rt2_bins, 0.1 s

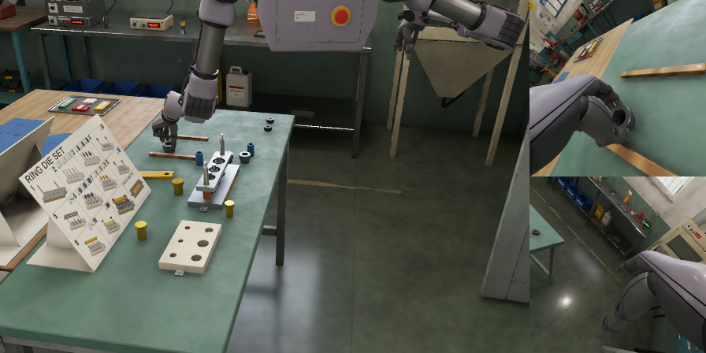R 449 -425 376, 0 0 -100, 100 0 0, 96, tips 15 -12 123, 26 105 124, 5 106 125, -16 106 122, -40 102 103. L 461 431 34, 0 0 -100, -86 -50 0, 42, tips 15 -19 124, 23 -76 125, 5 -76 125, -11 -40 64, -27 -37 57. Base. Camera -1330 258 869, 87 -9 -48, -10 -100 2

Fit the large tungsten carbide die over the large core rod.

0 128 128 128 128 128 128 0 128 128 128 128 128 128 128 128 128 128 128 128 128 128 128 127 128 136 128 128 130 182 128 127 128 128 130 128 128 129 128 128 128 127 128 128 128 128 128 128
